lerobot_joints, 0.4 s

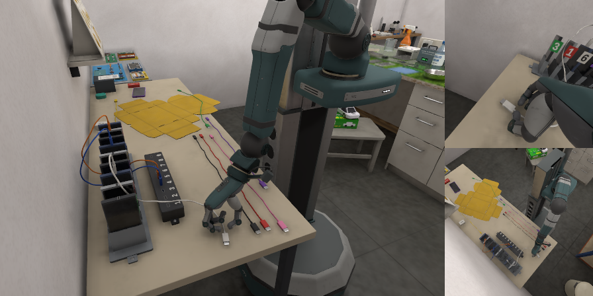R joints 70 60 110 -30 34, 276 -498 9, 36 0 -93, -12 -99 -5, 6, tips 18 32 106, 18 63 108, 7 43 74. Torso joints 685. Base. Camera 733 -693 556, -79 33 -51, 38 92 0
{"j1.pos": 69.9, "j2.pos": 59.9, "j3.pos": 110.5, "j4.pos": -29.6, "j5.pos": 34.2, "grip.pos": 7, "thumb_x.pos": 17.7, "thumb_y.pos": 31.7, "thumb_z.pos": 106.5, "index_x.pos": 17.9, "index_y.pos": 62.6, "index_z.pos": 107.8, "middle_x.pos": 6.6, "middle_y.pos": 43.5, "middle_z.pos": 74.2, "t1.pos": 685.2, "forward.pos": 0.0, "left.pos": 0.0, "turn_left.pos": 0.0}

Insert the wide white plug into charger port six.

{"j1.pos": 69.8, "j2.pos": 62.2, "j3.pos": 109.0, "j4.pos": -30.7, "j5.pos": 34.3, "grip.pos": 7, "thumb_x.pos": 17.4, "thumb_y.pos": 31.4, "thumb_z.pos": 106.5, "index_x.pos": 17.9, "index_y.pos": 62.4, "index_z.pos": 107.8, "middle_x.pos": 6.6, "middle_y.pos": 43.5, "middle_z.pos": 74.4, "t1.pos": 685.2, "forward.pos": -0.1, "left.pos": 0.0, "turn_left.pos": 0.0}
